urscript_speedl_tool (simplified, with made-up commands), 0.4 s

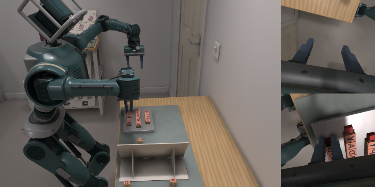R -80 708 1122, 1 100 0, 100 -1 4, 13. L -47 557 1351, 1 100 0, -100 1 -4, 64. Base. Camera 751, -1 48 88, 100 3 0

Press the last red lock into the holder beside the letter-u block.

right: speedl(in_tool([0.000, 0.000, -0.016, 0.00, 0.01, 0.00]), a=5)
right: rq_move(255)
left: speedl(in_tool([0.000, 0.000, 0.000, 0.00, 0.00, 0.00]), a=5)
left: rq_move(108)
set_base([0.000, 0.000, 0.000])
